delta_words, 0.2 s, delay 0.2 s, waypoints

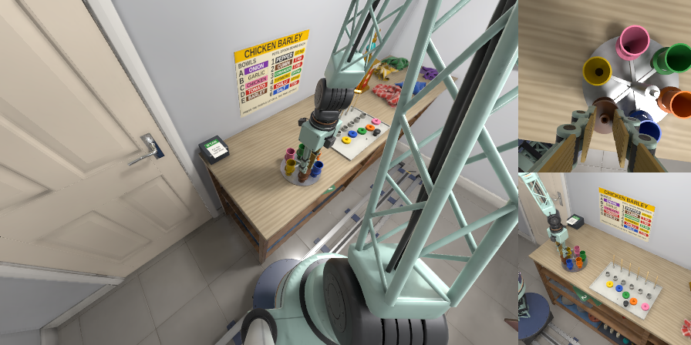R 212 612 471, 0 100 0, 78 0 62, 27. Base. Camera 736, 0 81 58, 100 0 0

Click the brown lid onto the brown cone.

R right 16 up 28 away 13 tipaway 0 B500500500
